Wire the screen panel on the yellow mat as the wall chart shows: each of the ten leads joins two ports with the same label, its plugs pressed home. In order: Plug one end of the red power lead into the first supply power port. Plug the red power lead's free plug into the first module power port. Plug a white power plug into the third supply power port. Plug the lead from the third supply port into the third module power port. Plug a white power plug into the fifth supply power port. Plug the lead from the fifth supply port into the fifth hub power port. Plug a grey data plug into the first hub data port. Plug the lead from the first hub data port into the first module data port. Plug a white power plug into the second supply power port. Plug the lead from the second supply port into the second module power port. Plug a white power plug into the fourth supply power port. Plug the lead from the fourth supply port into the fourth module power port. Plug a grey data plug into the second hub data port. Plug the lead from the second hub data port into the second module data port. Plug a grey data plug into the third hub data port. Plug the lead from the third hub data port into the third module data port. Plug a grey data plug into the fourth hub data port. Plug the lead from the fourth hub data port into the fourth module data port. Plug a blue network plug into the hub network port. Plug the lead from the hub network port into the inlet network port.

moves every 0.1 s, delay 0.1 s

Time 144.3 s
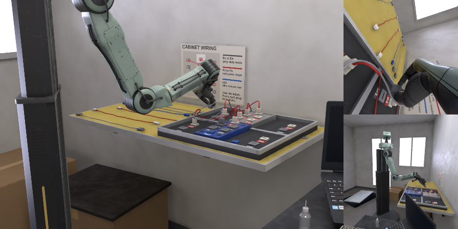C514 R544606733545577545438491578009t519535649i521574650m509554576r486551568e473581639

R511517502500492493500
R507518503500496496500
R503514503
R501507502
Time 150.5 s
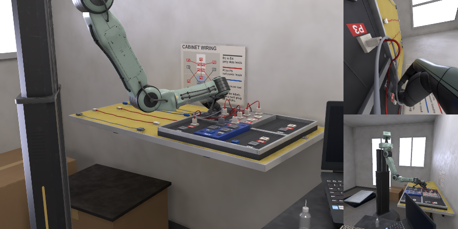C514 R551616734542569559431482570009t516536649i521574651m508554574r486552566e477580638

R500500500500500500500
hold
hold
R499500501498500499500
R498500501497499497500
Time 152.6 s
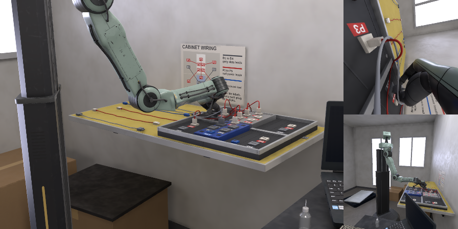C514 R550617735543570557430485570006t513539648i523573651m509554576r486552567e476580639

hold
R501500500500502501500
R501500500500504503500
R501499500500504504500
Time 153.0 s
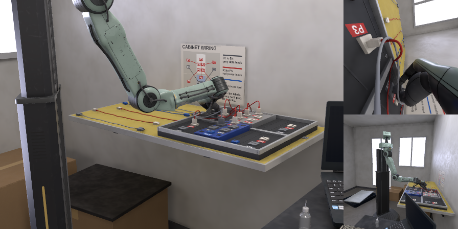C514 R550617735543571556432484572006t512539648i523573651m509554576r486552567e476580639

R501499500500504504500
Rt512540483i506459480
Rt511533488i505465485m500501499r500501499
R501501500t510526491i503472489m500501498r500501498
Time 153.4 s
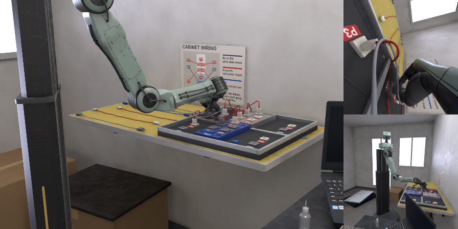C514 R550617735542572554436481575006t511538648i522573651m509554576r486552567e475580639

R502503500501500500500t510522494i503476492r500501499
R502505500503502503500t510525493i505474491m499500500
R502508500504503505500t509529490i505469488r500500501
R502511500t509533488i505465485m500499501
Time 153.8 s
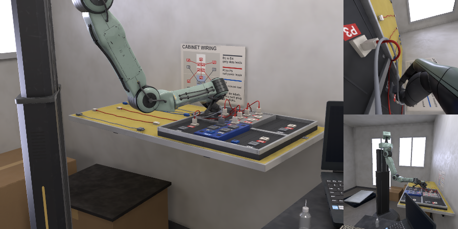C514 R551617734542572555437479575008t513538649i522574652m508555574r486553566e476580638

R502513500501501501500t510535486i502461482m500499501r500499501
R501512499t511536485i500458479
R502510499t514539483i505454476
hold
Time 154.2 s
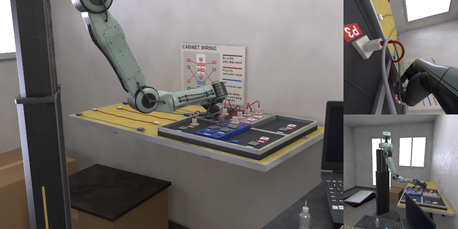C514 R550619735541571557439474575003t508542647i523575652m508554575r486552567e475580638

Rt516539483
R503505501497499499500
R502503501495498497500
R502501501496498496500
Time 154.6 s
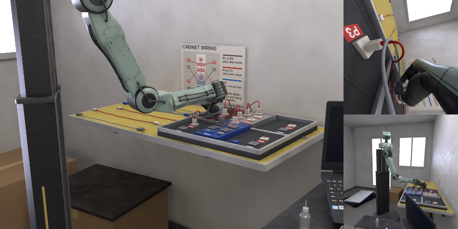C514 R550619735542572556438477575003t507542647i522576652m508554575r486552567e475580638

R502500500497498497500
hold
R502501500
hold
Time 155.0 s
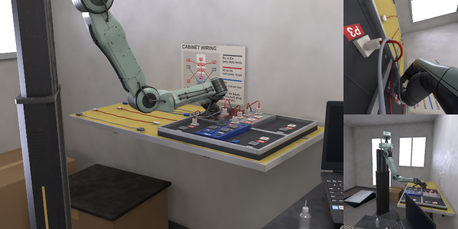C514 R550619735543572554436482575004t509542647i522575652m508554575r486552567e475580638

hold
R501500500t514536485i507458479m500500502r500500501
R500500500499499499500t512518494i503476490r500498505
R500500501498498497500t511497500i499499497m500497509r500499506
R501500501497498496500t510490501i498507498m500499512r501497509
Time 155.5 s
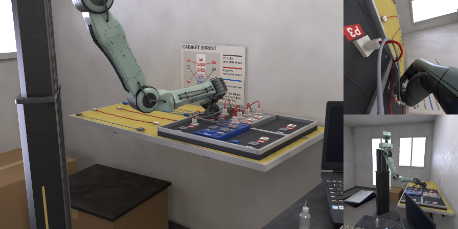C514 R550619735543572554436482574005t509540647i522575651m508554577r486551569e475580639

R500501501496497496500t510490501i498508499r501498508
R500500502496497495500t506492501i498508500m500501505r500499506
R500499502496497495500i499502501m500500502
R500499502496497496500t501498500
